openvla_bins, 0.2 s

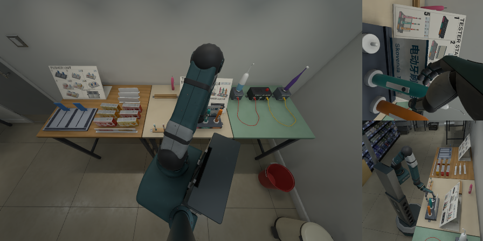R 199 -63 902, 70 19 69, -29 -80 52, 44, tips 15 17 125, 24 77 125, 6 76 126. Base. Head -64 57. Camera 895, 0 -54 -84

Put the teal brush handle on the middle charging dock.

128 128 128 123 117 151 117 128 128 128 128 128 128 128 128 128 128 128 128 128 128
